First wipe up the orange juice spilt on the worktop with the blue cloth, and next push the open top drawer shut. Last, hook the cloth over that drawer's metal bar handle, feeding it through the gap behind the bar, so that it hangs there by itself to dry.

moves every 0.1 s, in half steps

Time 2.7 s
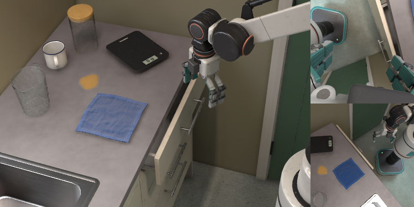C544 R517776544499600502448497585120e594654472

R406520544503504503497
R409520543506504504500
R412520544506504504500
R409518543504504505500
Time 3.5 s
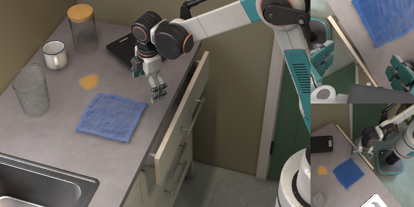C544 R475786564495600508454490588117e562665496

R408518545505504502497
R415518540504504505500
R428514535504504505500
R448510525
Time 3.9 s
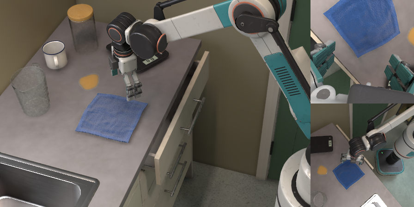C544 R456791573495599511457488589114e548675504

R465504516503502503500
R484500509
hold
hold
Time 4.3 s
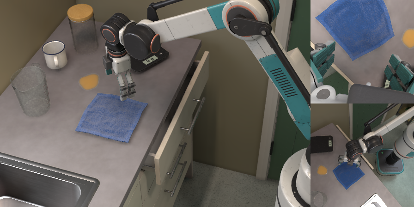C544 R453792575494599512458486590114e545678505

hold
hold
hold
hold
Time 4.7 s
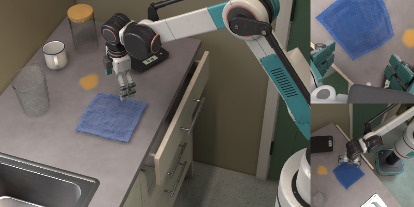C544 R453792575494599512458486590114e545678505

R504494500
hold
R504494499
hold
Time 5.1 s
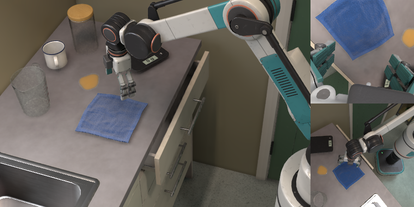C544 R453791575494599512458486590114e545678505

hold
R499508498497500499500
R497524497495502498500
R490544496492502497500
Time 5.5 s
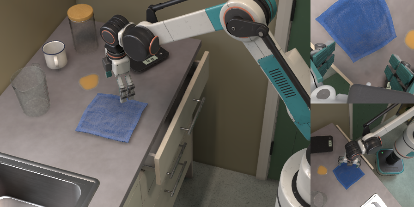C544 R452795574495599510458489590114e543679506

R485562495490502496500
R483572494489504494500
R484572493489504494500
R489566494492502497500
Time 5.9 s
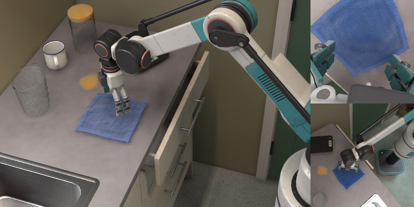C544 R447812573500600502460498592114e534690512

R497556497495502498500
R501540497
R502524499
hold
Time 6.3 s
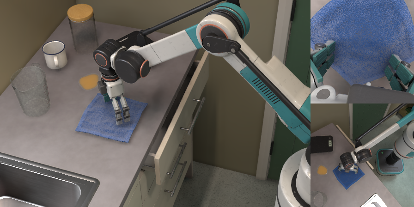C544 R447820573500600500461500592114e530697515

hold
hold
R503500501
R503504501
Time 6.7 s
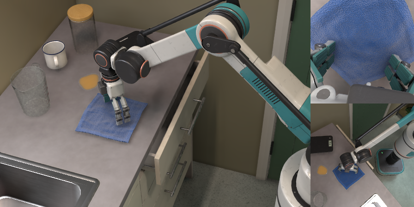C544 R447821573500600500461500592114e530697515

R502506499
R502508499
R502508499
R504506499
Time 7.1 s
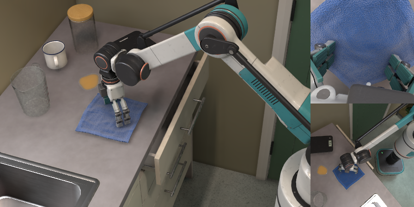C544 R447823573500600500461500592114e529698516

R504506499
R502508499
R503508501
R503508501
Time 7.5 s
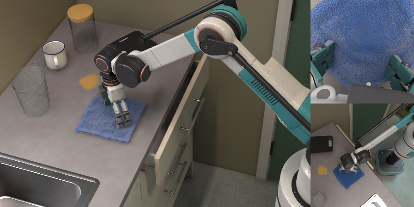C544 R447825573500600500461500592115e529699516

R502496499
hold
hold
hold
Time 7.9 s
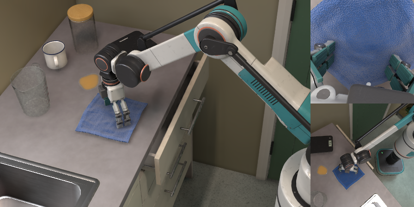C544 R447825573500600500461500592114e529699516

hold
hold
R503500501500500500490
R503502501500500500490
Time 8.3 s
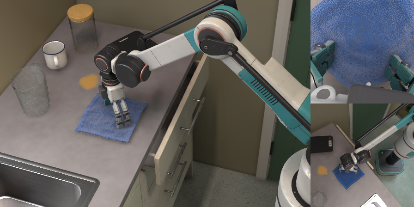C544 R447825573500600500461500592113e529700516

R501502504500500500490
R500502504500500500490
R498500505500500500490
R498498505501500502490
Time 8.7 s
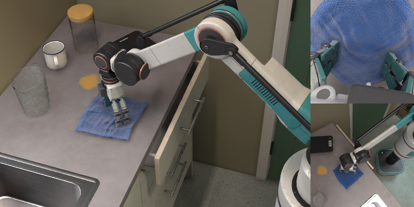C544 R446823574500600500461500592099e529700516

R500498504501500502490
R500500504500500500490
R500498504500500500490
R500498504500500500490
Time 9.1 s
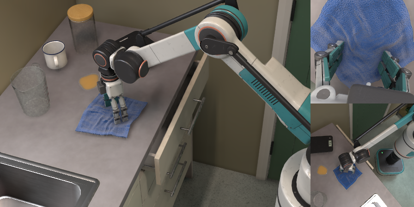C544 R446822575500600500461500592083e529699516

R501500502500500500490
R501500502500500500490
R501500502500498500490
R500500504500498500490
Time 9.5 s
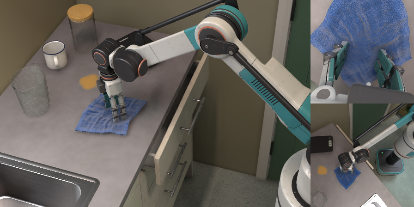C544 R446821576500600500460500592065e529699517

R500502504500500500490
R499506503500500500490
R499506503500500500490
R499504503500500500490
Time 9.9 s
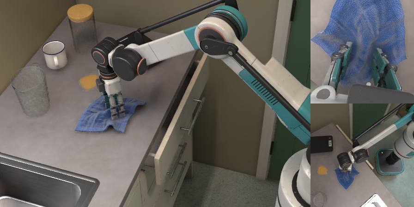C544 R445821577500600500460500592047e529700517

R500504504500500500490
R500504504500500500490
R501502502500500500490
R501502502501500502490
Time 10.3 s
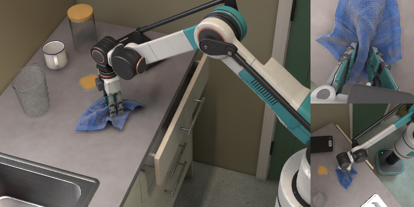C544 R444820577500600500461500592028e529701517

R501502502501500502490
R501502502500500500490
R502502499500500500490
R502500499500500500492
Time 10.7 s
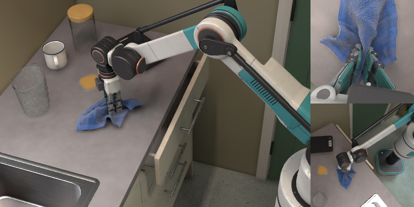C544 R444821578500600500461500592009e529701517

R502500499500500500494
hold
hold
R498498512501500504500
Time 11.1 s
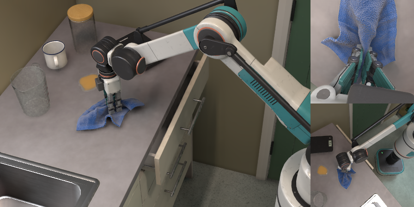C544 R444821578500600500461500592006e529701517

R494496528504500505500
R488496552507500508500
R481492570510500513500
R479490577510500515500
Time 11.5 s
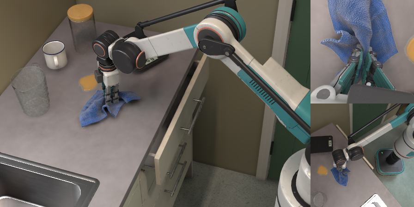C544 R440820591493600506461492592006e529704521

R481490576512500514500
R480492575512500514500
R480494573512500514500
R480496573512500514500
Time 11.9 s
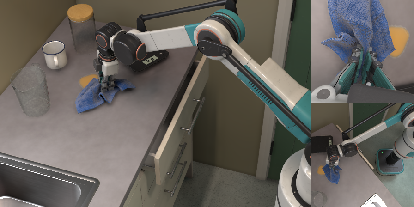C544 R435819607483598514462481591006e529709526

R481496572512500513500
R481494570512500513500
R477494567512500513500
R467496558
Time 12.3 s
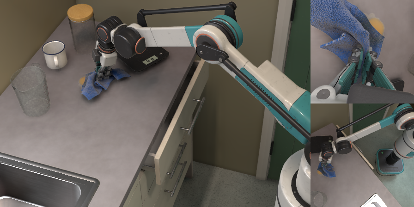C544 R430819623475595520464472589006e529717532

R453496545504500505500
R445498518
R444496488
R454494460
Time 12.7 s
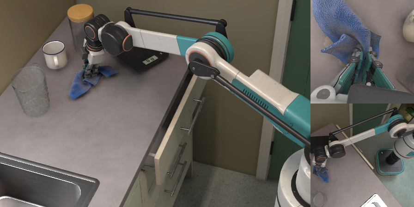C544 R418819625475594521464471589006e524732534

R471496445
R496496437
R520496438
R543496452
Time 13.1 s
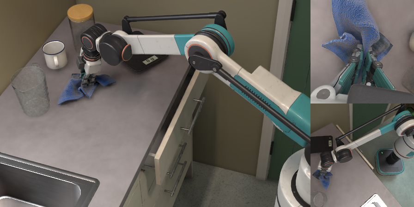C544 R418819611474594522465470588006e523721528

R559496474
R561496508
R553496535
R534498553
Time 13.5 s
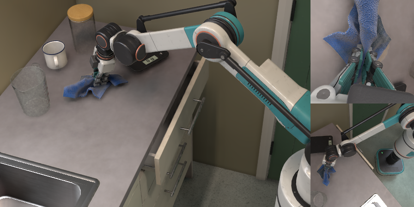C544 R430819615474594522465470589006e529712528

R512498562
R488496561
R466496550
R449496524
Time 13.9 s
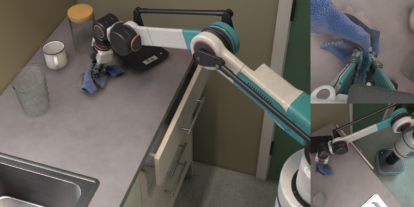C544 R425819627474594521464471589006e527724534

R444496499
R451496468
R466496447
R490496437
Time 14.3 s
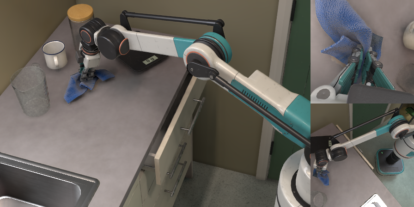C544 R415819619474594521465470589006e523731531

R513496436
R536490449
R549486465
R547486483
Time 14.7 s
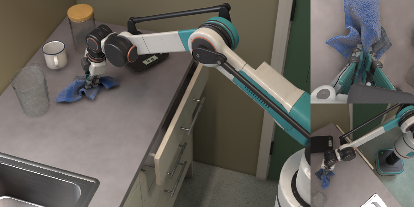C544 R423818609474594522465469588006e526714526

R535486495
R517490500
hold
hold
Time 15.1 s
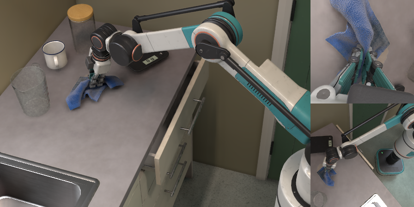C544 R426817609474594522465470589006e528710526

hold
R511488500501502502500
R521480498499504503500
R536466499497508503500
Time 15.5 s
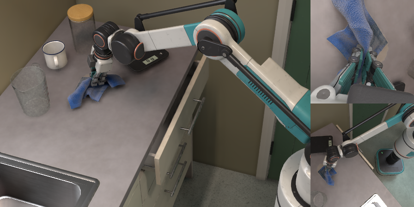C544 R429814609473594521467470590006e529708525

R549452500496512506500
R564442498494516507500
R574436496492518507500
R581442493492518507500
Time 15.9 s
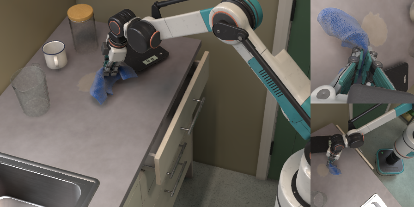C544 R443802608471594520480473594006e539694522

R586452489492518507500
R588464484492518507500
R592472478492518507500
R596476477491518506500
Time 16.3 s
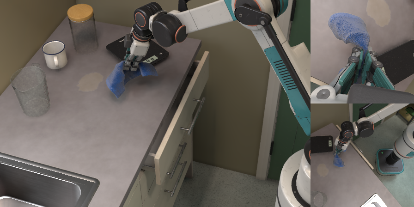C544 R463795604468593519494478597006e552680517

R598480476491516506500
R598482476492516507500
R597484474492518507500
R598488476490520506500
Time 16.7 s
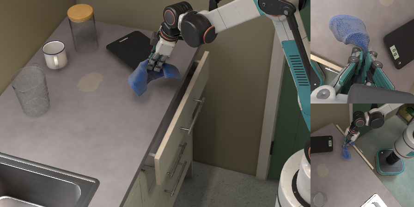C544 R484792598465592518508484598006e564670511

R599494478490522506500
R599502478488524509500
R599508478488524509500
R597512479488524509500
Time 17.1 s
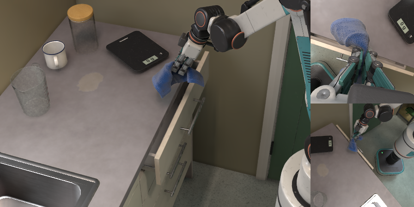C544 R506793594462591517526493596006e575664506

R592518478490522508490
R584532477491518506500
R577544476493512505500
R570558476496506501500
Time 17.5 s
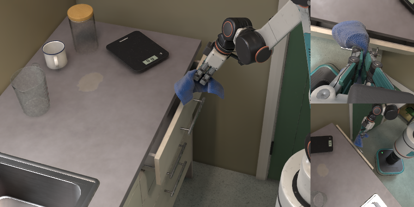C544 R524801588458589517538500593005e581663507

R564566477
R554562478
R544552480
R531536486
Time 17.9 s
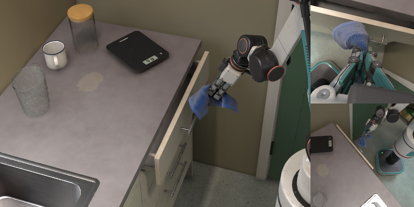C544 R535815584459590517538500593005e581668516

R518520491
R509508494
hold
R502496499500502500500
